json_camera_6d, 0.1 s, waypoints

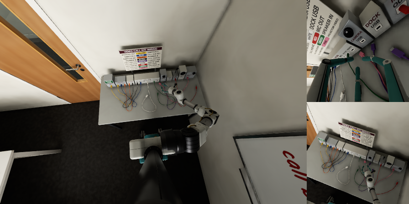R 117 -200 1292, -52 -43 74, 33 69 64, 32, tips 0 -23 200, 20 11 199, -20 11 199. Base. Camera 1203, 0 -36 -93
{"arm": {"position": [0.117, -0.200, 1.292], "rotation": [0.790, -0.574, 0.215, 0.330, 0.694, 0.640], "gripper": 0.032, "thumb": [0.000, -0.023, 0.200], "index": [0.020, 0.011, 0.199], "middle": [-0.020, 0.011, 0.199]}, "base": [0.000, 0.000, 0.000]}

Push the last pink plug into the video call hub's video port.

{"arm": {"position": [0.114, -0.206, 1.295], "rotation": [0.799, -0.562, 0.212, 0.325, 0.701, 0.634], "gripper": 0.033, "thumb": [0.000, -0.023, 0.200], "index": [0.020, 0.011, 0.199], "middle": [-0.021, 0.010, 0.199]}, "base": [0.000, 0.000, 0.000]}
